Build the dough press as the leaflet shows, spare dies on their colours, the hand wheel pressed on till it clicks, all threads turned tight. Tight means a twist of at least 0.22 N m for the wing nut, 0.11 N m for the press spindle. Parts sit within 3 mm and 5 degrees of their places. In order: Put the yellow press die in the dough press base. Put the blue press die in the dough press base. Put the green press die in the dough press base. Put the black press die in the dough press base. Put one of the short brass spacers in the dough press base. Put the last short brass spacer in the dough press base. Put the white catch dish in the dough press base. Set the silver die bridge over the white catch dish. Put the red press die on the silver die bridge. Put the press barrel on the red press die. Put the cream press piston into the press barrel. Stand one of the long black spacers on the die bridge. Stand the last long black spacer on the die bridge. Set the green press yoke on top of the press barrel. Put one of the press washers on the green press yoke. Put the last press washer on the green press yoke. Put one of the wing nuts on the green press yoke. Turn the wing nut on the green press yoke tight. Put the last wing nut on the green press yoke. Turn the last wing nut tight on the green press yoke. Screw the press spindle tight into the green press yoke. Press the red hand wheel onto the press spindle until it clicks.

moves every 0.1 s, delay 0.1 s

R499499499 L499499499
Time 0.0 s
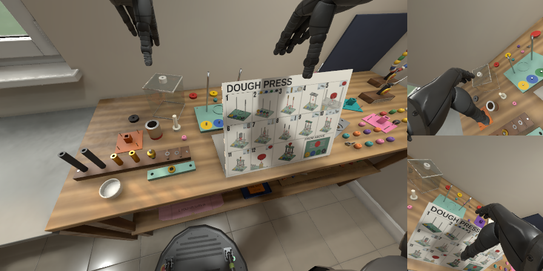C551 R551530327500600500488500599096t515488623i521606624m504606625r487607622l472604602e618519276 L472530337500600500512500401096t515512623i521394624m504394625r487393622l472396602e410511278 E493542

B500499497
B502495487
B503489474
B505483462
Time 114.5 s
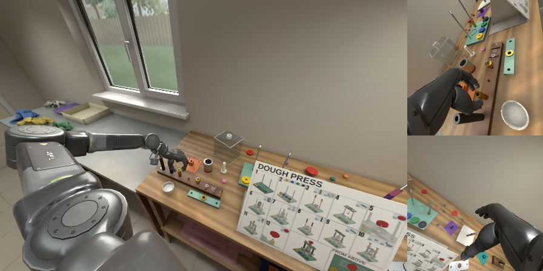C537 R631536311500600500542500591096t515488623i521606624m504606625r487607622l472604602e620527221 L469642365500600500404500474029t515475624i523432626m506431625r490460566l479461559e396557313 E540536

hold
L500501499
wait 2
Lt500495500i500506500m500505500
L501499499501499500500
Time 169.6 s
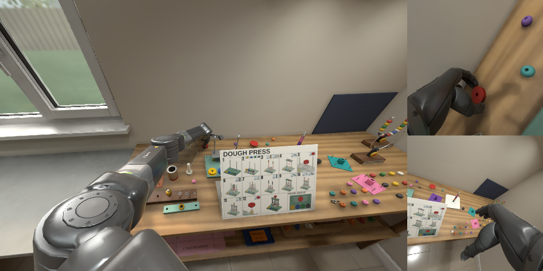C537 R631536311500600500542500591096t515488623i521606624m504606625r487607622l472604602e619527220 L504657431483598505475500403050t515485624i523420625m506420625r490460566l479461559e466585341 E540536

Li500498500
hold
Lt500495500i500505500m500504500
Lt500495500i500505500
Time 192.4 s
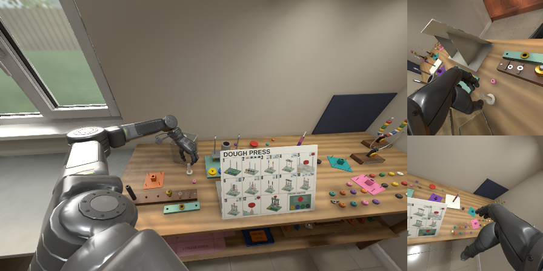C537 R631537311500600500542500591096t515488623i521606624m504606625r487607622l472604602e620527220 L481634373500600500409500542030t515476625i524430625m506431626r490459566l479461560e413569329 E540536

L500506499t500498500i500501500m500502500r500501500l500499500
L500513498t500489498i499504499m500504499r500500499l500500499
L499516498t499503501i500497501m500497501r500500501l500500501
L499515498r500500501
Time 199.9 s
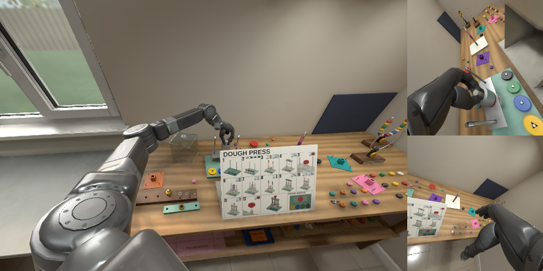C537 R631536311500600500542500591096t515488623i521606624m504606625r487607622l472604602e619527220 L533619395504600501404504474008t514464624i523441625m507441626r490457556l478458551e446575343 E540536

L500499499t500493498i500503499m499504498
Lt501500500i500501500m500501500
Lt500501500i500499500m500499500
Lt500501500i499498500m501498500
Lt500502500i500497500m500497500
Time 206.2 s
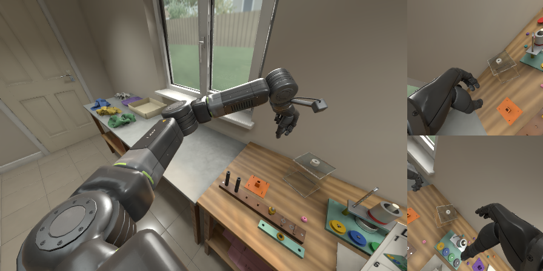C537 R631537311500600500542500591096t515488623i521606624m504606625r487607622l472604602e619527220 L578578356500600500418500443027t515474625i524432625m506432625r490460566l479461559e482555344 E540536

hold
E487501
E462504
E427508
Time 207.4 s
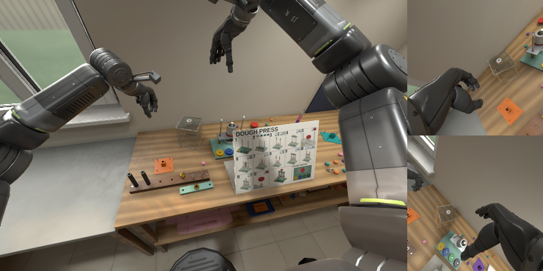C542 R513534381500600500453500588096t515488623i521606624m504606625r487607622l472604602e578524316 L445575366500600500496500400027t515474625i524432625m506432625r490460566l479461559e397552283 E487542

hold
hold
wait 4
R498500498499500501500
R495502497497501503500
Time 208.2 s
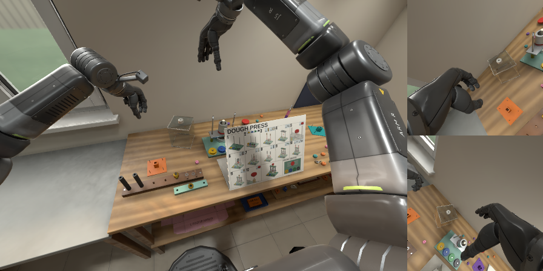C543 R507534381500600500449500586096t515488623i521606624m504606625r487607622l472604602e574524319 L439575363500600500500500400027t515474625i524432625m506432625r490460566l479461559e394552279 E485542

R492505495495501506500
R488507493493502509500e503504500
R485509491491503512500e503504501
R481510488488504515500e504506501
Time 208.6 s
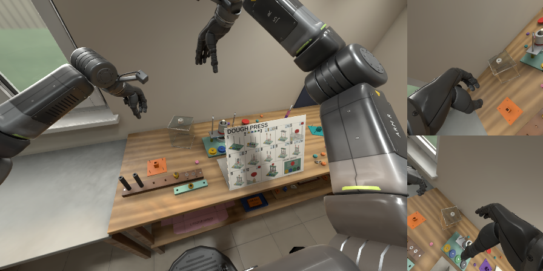C543 R504536379493600494451502587096t515488623i521606624m504606625r487607622l472604602e574526320 L439575363500600500500500400027t515474625i524432625m506432625r490460566l479461559e394552279 E485542

R478511486485504518500e505510502
R476509485481506520500e503510503
R474507483478507522500e504511503
R473503482475509524500e506512502
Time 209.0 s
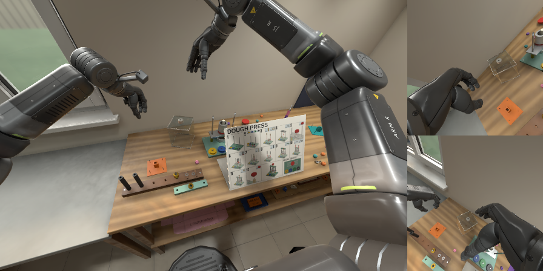C543 R494540374469592475455509589096t515488623i521606624m504606625r487607622l472604602e576529320 L440575363500600500500500400027t515474625i524432625m506432625r490460566l479461559e394552279 E485542

R473498481471510525500e505512502
R473491482467512527500e505512502
R473484483463513528500e506512501
R476475487460514529500e506511501
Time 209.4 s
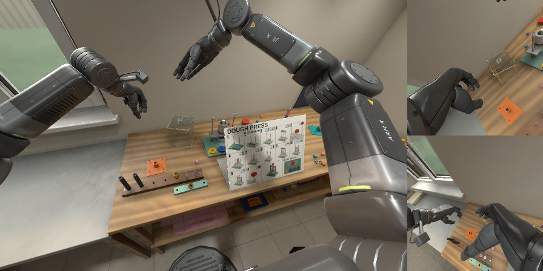C543 R482539366436560451461530587096t515488623i521606624m504606625r487607622l472604602e579533321 L439575363500600500500500400027t515474625i524432625m506432625r490460566l479461559e394552278 E485542

R480467492456515531500e508511500
R484459497452516532500e507508500
R490452503447516533500e507505499
R497450511444515533500e506504499
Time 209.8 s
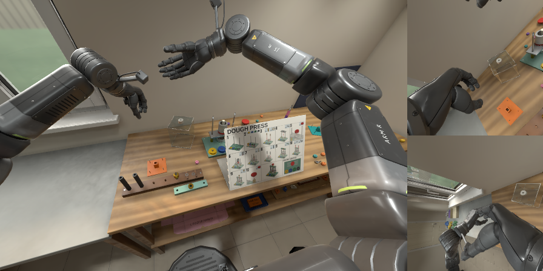C543 R472524363413495450458561567096t515488623i521606624m504606625r487607622l472604602e582537321 L439575363500600500500500400027t515474625i524432625m506432625r490460566l479461559e394552278 E485542

R504451518441514534500e507502498
R511458525439513533500
R518468530435512533500
R522482532434510533500
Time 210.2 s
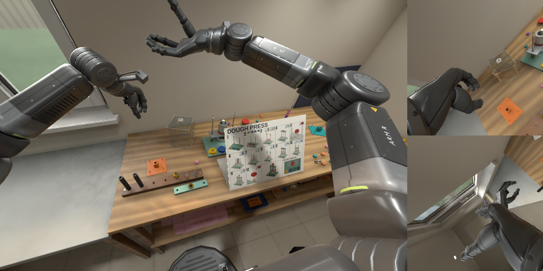C543 R473503372426433500434573520096t515488623i521606624m504606625r487607622l472604602e585538320 L439575363500600500500500400027t515474625i524432625m506432625r490460566l479461559e394552279 E485542

R523497532433509532500
R523513529433508531500
R522527523433509530500
R520541516434510528500
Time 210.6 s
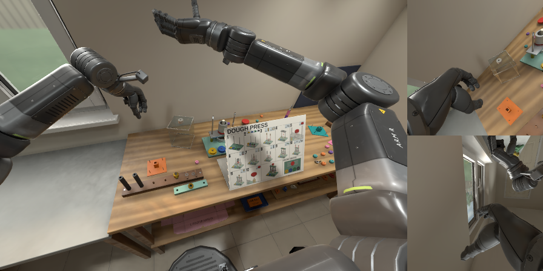C543 R483501388461442572409533477096t515488623i521606624m504606625r487607622l472604602e588538318 L439575363500600500500500400027t515474625i524432625m506432625r490460566l479461559e394552279 E485542

R517549506437510526500
R515554495440511523500
R514557486441513520500e506500497
R513556477445514517500e505498497
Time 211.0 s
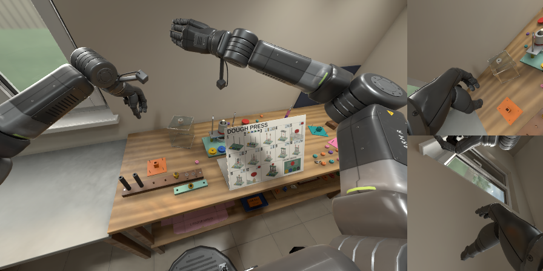C543 R492523393483513598403478486096t515488623i521606624m504606625r487607622l472604602e592538317 L439575363500600500500500400027t515474625i524432625m506432625r490460566l479461559e394552279 E485542

R511554470448515514500e505498497
R511550465453515510500e505499497
R511544461456515507500e505499497
R511538460461514505500e505499497
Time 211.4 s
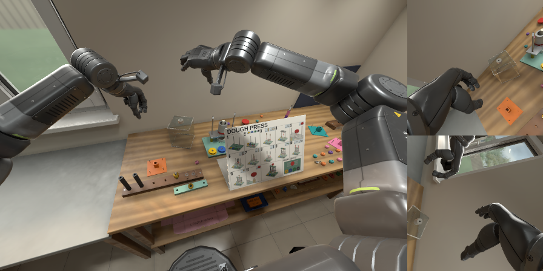C543 R497548381491573567411463528096t515488623i521606624m504606625r487607622l472604602e594538315 L439575363500600500500500400027t515474625i524432625m506432625r490460566l479461559e394552279 E485542

R511531460466514503500
R511526463471512501500
R510521466475511499500
R508516472479509498500
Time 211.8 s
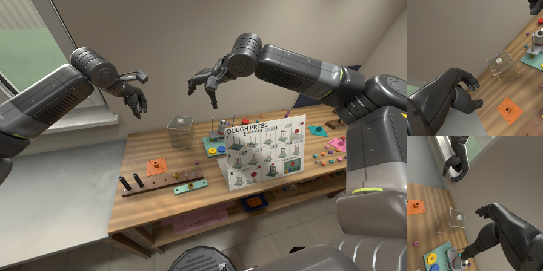C543 R502563364496596526421481559096t515488623i521606624m504606625r487607622l472604602e596538314 L439575363500600500500500400027t515474625i524432625m506432625r490460566l479461559e394552279 E485542

R506511477484507498500
R505507482489505499500
R504504488493503499500
hold
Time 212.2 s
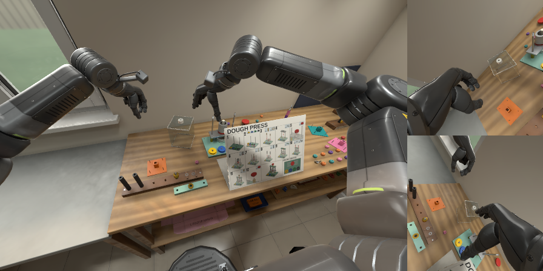C543 R505568354499600503428498570096t515488623i521606624m504606625r487607622l472604602e597538314 L439575363500600500500500400027t515474625i524432625m506432625r490460566l479461559e394552279 E485542

R500499498
hold
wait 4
Ri501500500r500487501l500497502
Ri502500500m501500500r500460494l502476507
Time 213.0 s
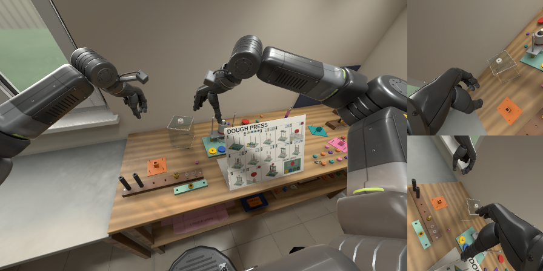C543 R505569352500600500429500570096t515488623i521606624m504606625r487607622l472604602e597538314 L439575363500600500500500400027t515474625i524432625m506432625r490460566l479461559e394552279 E485542

Ri502500500m502500500r502440468l506444494
Rm502500500r503451451l507440465
Rr503477455l504464454
Rl501493468
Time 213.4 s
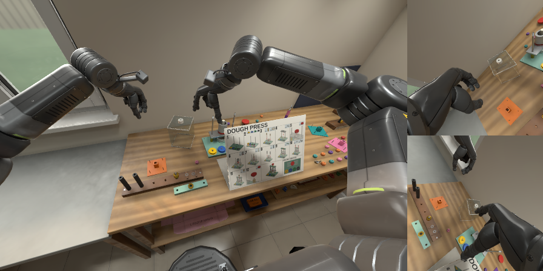C543 R505569352500600500429500570096t515488623i523606624m506606625r489544591l477547595e597538314 L439575363500600500500500400027t515474625i524432625m506432625r490460566l479461559e394552279 E485542

Rr500500492l500501486
Rt500501500i500497501m500499500r500500497
R493503496t500506501i500490501m500493500l501500497
R483508493500499500500t500511501i500486501m500488500
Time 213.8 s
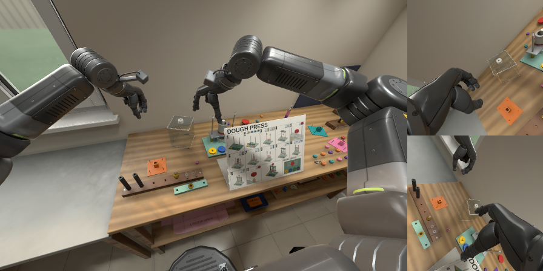C543 R505569352500600500429500570096t515488623i523605624m506606625r490540567l478539561e597538314 L439575363500600500500500400027t515474625i524432625m506432625r490460566l479461559e394552279 E485542

R469516489500497500500t500514501i501488500m500488500
R459521485500495500500t500513500i501489500m500488500e471502515
R452526482500494500500t500512500i500489500m500488500e466502516
R450527482500495500500t500513500i500489500m500488500
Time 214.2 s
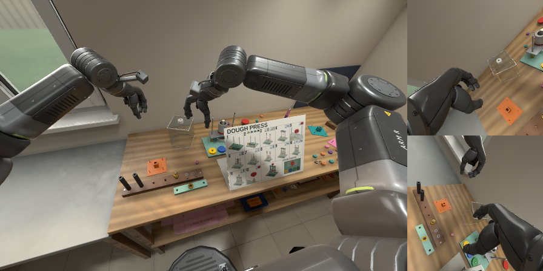C543 R495575349500600500426500567072t515503624i524588626m506592625r490540566l479539560e589539318 L439575363499600500500500400027t515474625i524432625m506432625r490460566l479461559e394552279 E485542

R450527482500495500500t500513500i500489500m500488500
R450527482501495500500t500511500i500488500m500488500
R450527482501494501500t500509500i500494500m500488500
R450528481500494501500t500504500i500495500m500495500e453513509
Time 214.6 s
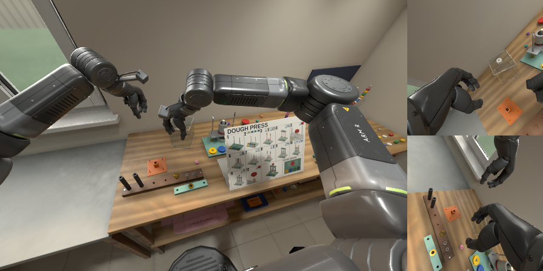C543 R475586342501600500421501562041t515518624i524573626m506576625r490540566l479539560e573541324 L440575363500600500500500400027t515474625i524432625m506432625r490460566l479461559e395552279 E485542

R450527481500495501500t500503500m500496500e453511505
R450526482500495501500t500500499m500499500
R451529482500494500500t501511497i499494498m500493498r500501498l500500499
R450525482501494500500t500502500i500499500m500499500r500501500l499500500
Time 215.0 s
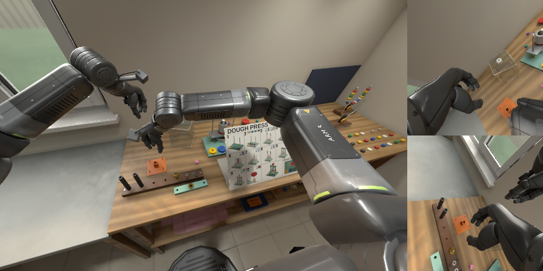C543 R454597335500600499417501556031t515523624i524569626m506569625r490540566l479539560e554545327 L440575363500600500500500400027t515474625i524432625m506432625r490460566l479461559e395552279 E485542

R451527482501495500500t500506499i500497499m500497499r500500499l500500499
R450528482500495501500t499497502i500503501m500503501r499500500l501500500e450517489
R451527482500495501500r500500501l501500500e453521486
R454525483501495501500t500497501r500500501l500500501e456529483
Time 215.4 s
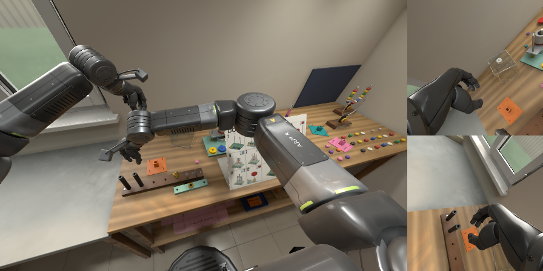C543 R434609328501600499413501549022t515529623i524566625m506566625r490540565l479539559e534553324 L440575363500600500500500400027t515474625i524432625m506432625r490460566l479461559e395552279 E485542

R464525486501496501500
R476519491500497501500e478523487
R489512496e488516492
hold
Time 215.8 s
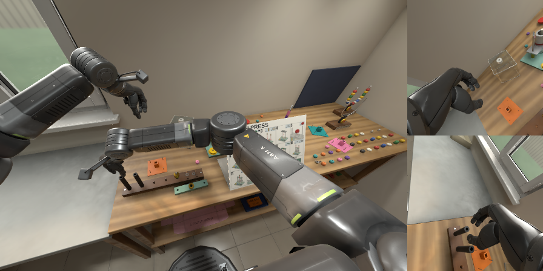C543 R418619322500600500410501543028t515526624i523568626m506568625r490540566l479539560e519564318 L440575363500600500500500400027t515474625i524432625m506432625r490460566l479461559e395552279 E485542

hold
hold
R501499499
L501499499
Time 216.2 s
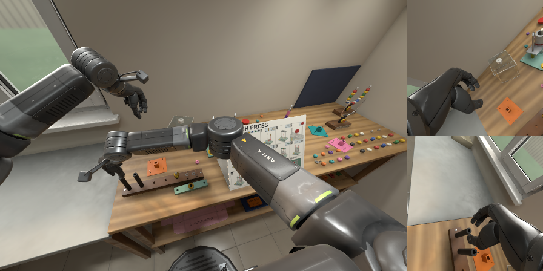C543 R417621322500600499410500543028t515526624i523568626m506568625r490540566l479539560e518566317 L440575363500600500500500400027t515474625i524432625m506432625r490460566l479461559e395552279 E485542

hold
R502499500
hold
R502499500
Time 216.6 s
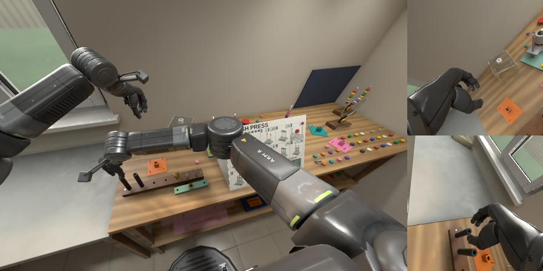C543 R417621322500600499410500543028t515526624i523568626m506568625r490540566l479539560e518566317 L440575363500600500500500400027t515474625i524432625m506432625r490460566l479461559e395552279 E485542

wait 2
R502505500501499500500
R502512500
R502515500
R501513499e500514497
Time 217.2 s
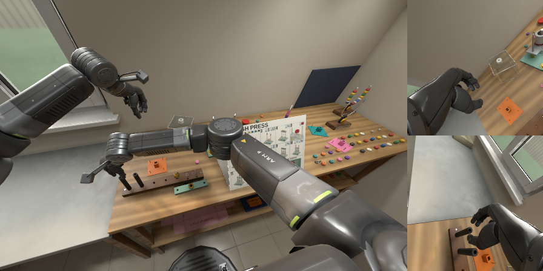C543 R417623323500600500409500542028t515526624i523568626m506568625r490540566l479539560e518567317 L440575363500600500500500400027t515474625i524432625m506432625r490460566l479461559e395552279 E485542

R501511499e500516496
R501510499e500515496
R501505499e500509497
hold
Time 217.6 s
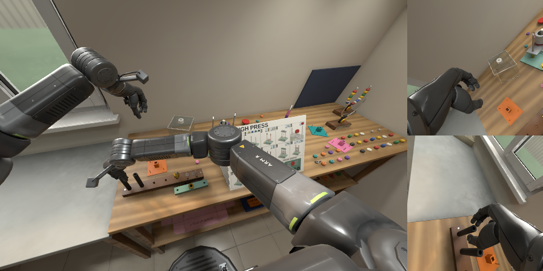C543 R417629323500600500409500542028t515526624i523568626m506568625r490540566l479539560e518573316 L440575363500600500500500400027t515474625i524432625m506432625r490460566l479461559e395552279 E485542

hold
hold
Rt500504500i500496500m500497500
R501499499500501500500t500506500i500494500m500495500
Ri500494500m500495500
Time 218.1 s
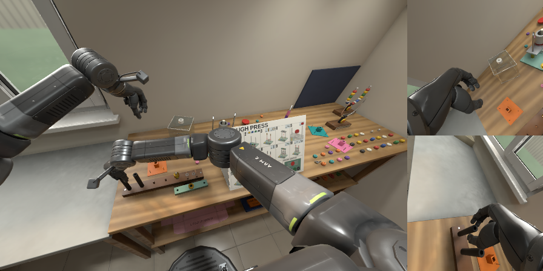C543 R417629323500600500409500542024t515527625i523566626m506567625r490540566l479539560e518574316 L440575363500600500500500400027t515474625i524432625m506432625r490460566l479461559e395552279 E485542

Rt500505500i500494500m500495500
Rt500504500i500494500m500495500
Rt500504500i500494500m500495500
Rt500499500i500499500m500495500
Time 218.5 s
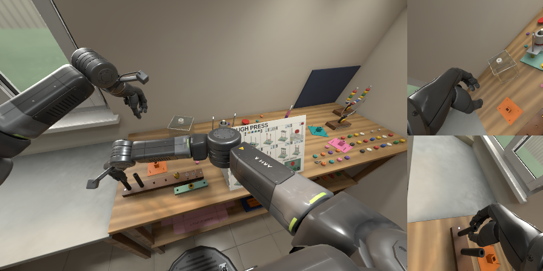C543 R417630323500600500410500543013t515532625i524560626m506560626r490540566l479539560e518574316 L440575363500600500500500400027t515474625i524432625m506432625r490460566l479461559e395552279 E485542

Ri500500499m500494500
Rt501510497i499494498m500497498r500500499l500500499
Rt502519494i499490497m500496497r500500497l501500497
hold
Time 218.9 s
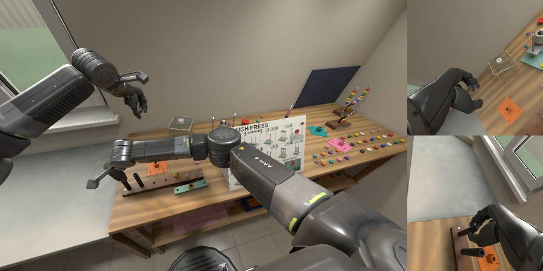C543 R417630323500600500410500543011t515532625i524558626m506557625r490540566l479539559e518574316 L440575363500600500500500400027t515474625i524432625m506432625r490460566l479461559e395552279 E485542

Rm500495497r500500497l501501497
Rt502514496i497489497r500500497l501500497
Ri497489496r500500497l500500498
Rm500496498r500500497l500500498
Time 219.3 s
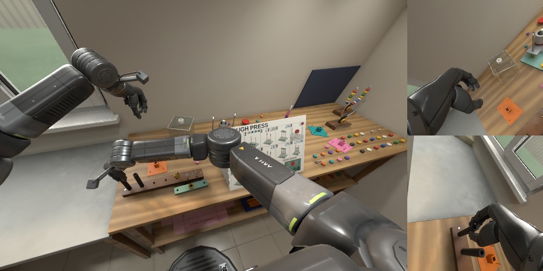C543 R417630323500600500410500543009t514534624i525559626m506557624r490540561l479540555e518574316 L440575363500600500500500400027t515474625i524432625m506432625r490460566l479461559e395552279 E485542

hold
R502497500t503515495r500501497l500501498 L501499499500501500500
R502487500 L498499498500504500500
R503476503500499500500 L494499497500508500500
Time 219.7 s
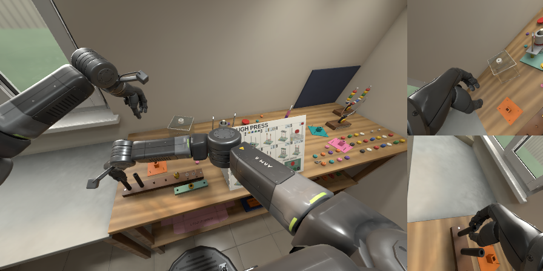C543 R417629323500600500410500543009t514534624i525558626m506557624r490541558l479540553e518574316 L440575363500600500499500400027t515474625i524432625m506432625r490460566l479461559e395552279 E485542

R509471516t504515495r499501498l500501498 L489498495500513500500
R518473532 L485498494500517500500
R529477542500501500500 L483499494500520500500
R537480542500502501500i497489496m500496499r500502499e532490515 L483499495500520500500
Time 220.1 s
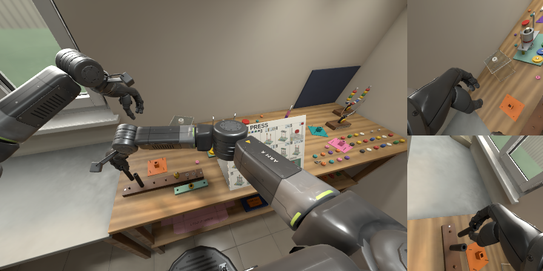C543 R422619331500600500409500542009t515534624i525558626m506557624r490541556l478541551e522569319 L435575362500600500480500402027t515474625i524432625m506432625r490460566l479461559e392554276 E485542

R543481539500504501500e537488515 L483499494500520500500
R546480535500505500500 L483498493500520500500
R547479533500505500500 L483498493500520500500
R546479532500505500500 L484498494500519500500
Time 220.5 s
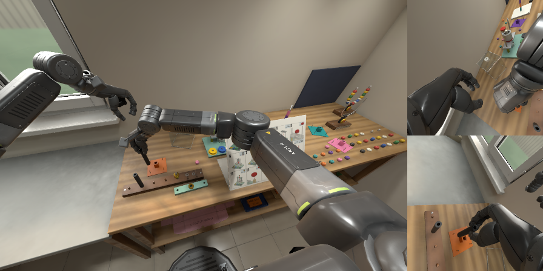C543 R439611347500600500412500548009t515534624i524559626m506557625r490543556l478541551e537565324 L427575359500600500453500412027t515474625i524432625m506432625r490460566l479461559e388556272 E485542

R547480532500505500500 L487499495500515500500
R547480532500505500500 L492499496500511500500
R547480532500505500500e534490502 L497499497500506500500
R548479533500505499500e530488501 L500499499
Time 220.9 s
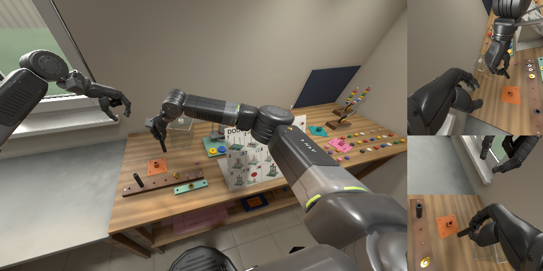C543 R457603360499600500416499554009t515534624i524559626m506557625r490543556l478541551e552562327 L422575358500600500437500423027t515474625i524432625m506432625r490460566l479461559e388556272 E485542

R548480533500505499500e530488499
R547480532500505500500
R547480532500505500500
R547479533500505500500
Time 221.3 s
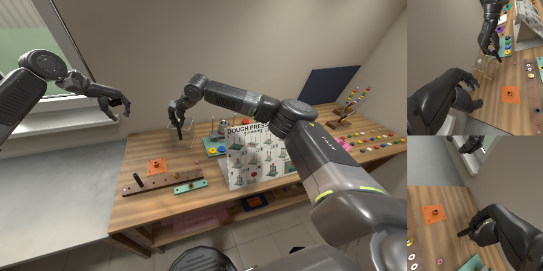C543 R476596374500600500420500559009t515534624i524559626m506557625r490543556l478541551e565557327 L422575358500600500436500423027t515474625i524432625m506432625r490460566l479461559e387556272 E485542

R547479532500505500500
R547480532500505500500t504514495i497488495
R547480533500505500500
R546479533500505500500e508488498
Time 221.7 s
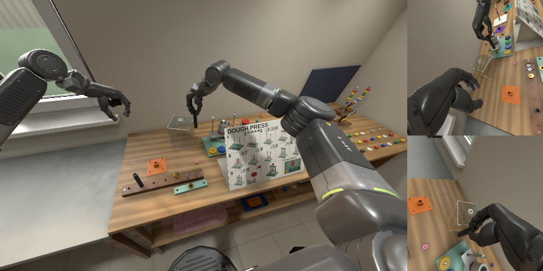C543 R495588387500600500424500565009t515534624i524558626m506557625r490543556l478541551e573555325 L422575358500600500436500423027t515474625i524432625m506432625r490460566l479461559e387556272 E485542

R545479532500505500500
R543481529500505499500t504516495i497487495
R533490522500504499500
R521497514t504515496i498488496m500498499
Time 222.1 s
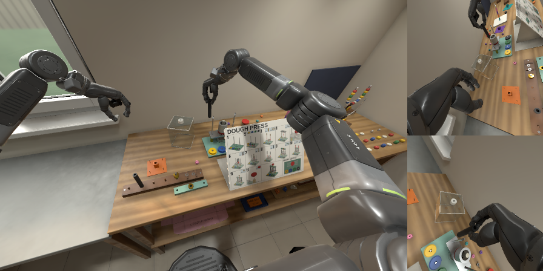C543 R512580400500600500428500570009t516534624i524559626m506556625r490543556l478541551e576551324 L422575358500600500436500423027t515474625i524432625m506432625r490460566l479461559e387557272 E485542

R510501506501501500500t503516495i498487495
Rt503515496
hold
hold
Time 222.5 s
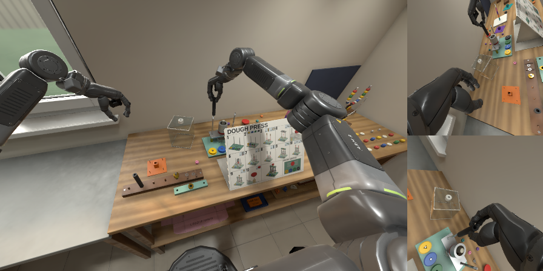C543 R516581403500600500429500571009t516534624i525559626m506557625r490543556l478541551e576551324 L422575358500600500436500423027t515474625i524432625m506432625r490460566l479461559e387557271 E485542

hold
hold
R499499498
hold
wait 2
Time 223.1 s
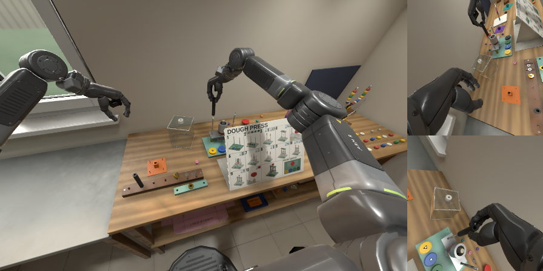C543 R516581403500600500430500571009t516534625i525558626m506557625r490543556l478541551e576551324 L421575358500600500436500423027t515474625i524432625m506432625r490460566l479461559e387557271 E485542

hold
R501499499499500501500
R501499499498500502500
R501500499
R500501499
